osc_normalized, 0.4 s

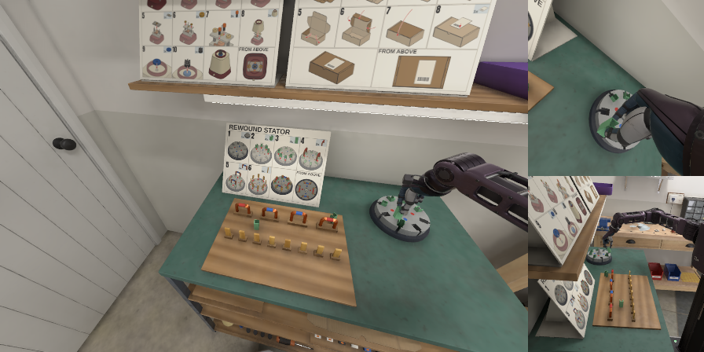R 439 -486 990, -20 11 -97, 87 -43 -23, 4, tips 12 28 105, 13 54 105, 5 36 57, -8 34 51, -18 34 46. Base. Head -7 39. Camera 135 -15 1419, 77 -10 -63, -13 -99 0

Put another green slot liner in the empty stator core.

[0.024, -0.587, -0.018, 0.033, 0.058, -0.352, 1.00, 0.004, -0.003, 0.000, 0.004, 0.001, 0.006, 0.000, -0.001, -0.010, 0.000, 0.006, -0.007, 0.000, 0.000, 0.000, 0.000, 0.000, 0.000, 0.000, 0.000]
